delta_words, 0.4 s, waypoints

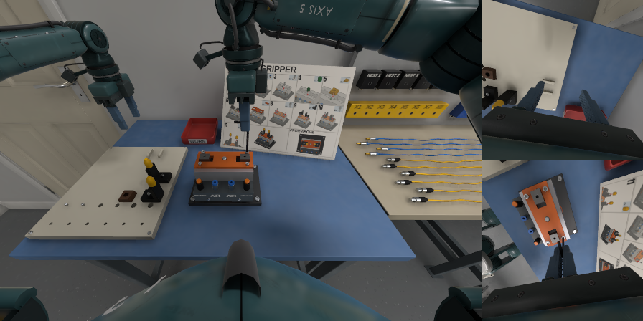R 10 196 335, 5 100 0, 10 0 100, 4. L -359 255 470, 0 100 1, 0 -1 100, 69. Base. Head 0 43. Camera 1244, 0 68 73, 100 0 0

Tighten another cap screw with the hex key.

R right 3 down 1 away 5 cw 53 close 4 L away 1 tipaway 0 B500500500
